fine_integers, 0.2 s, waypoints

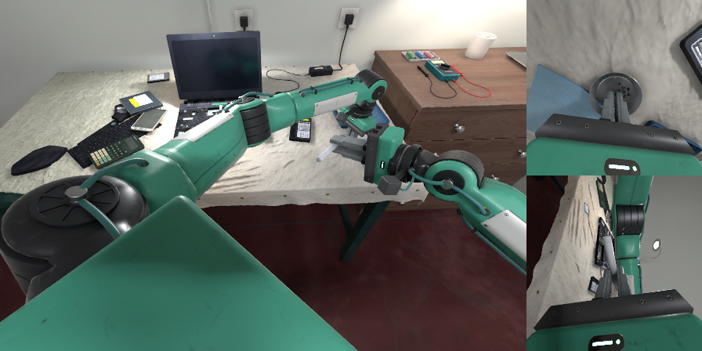R 510 197 224, 0 97 -26, 0 26 97, 11. L 776 254 18, 0 -1 -100, 35 94 -1, 4. Camera 114 53 578, 48 44 -76, 67 -74 0
51036,19716,22443,60,24937,19107,1144,77555,25404,1830,-5522,-30922,196,403

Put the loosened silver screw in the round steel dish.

51051,19742,22436,63,24941,19105,44,77533,25457,1796,-5520,-30917,191,1403
